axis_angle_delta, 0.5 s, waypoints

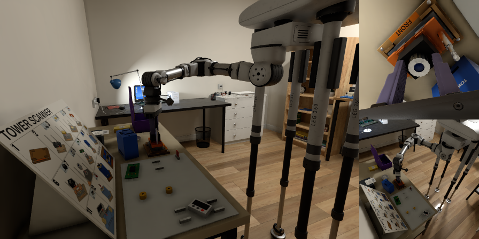R 689 -173 915, 1 0 -100, 52 85 0, 36. Base. Camera 862 607 1160, -34 -91 -24, -93 36 -3

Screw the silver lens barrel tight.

position: 0.0 0.0 0.0; rotation: 0.00 0.00 1.00 58.3
base: 0.0 0.0 0.0
